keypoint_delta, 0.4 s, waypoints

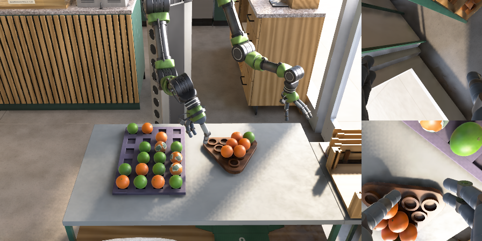R 66 916 1146, 11 99 -1, -64 8 77, 60, tips 0 -39 145, 12 38 147, -12 38 147. L 599 1077 1506, 35 82 -44, -51 57 65, 126, tips 0 75 145, 12 -74 147, -12 -74 147. Camera 1781, -1 59 81, 100 1 0

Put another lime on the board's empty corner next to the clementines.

R420510519475507498473495508t500500500i500500500m500500500 L500500500
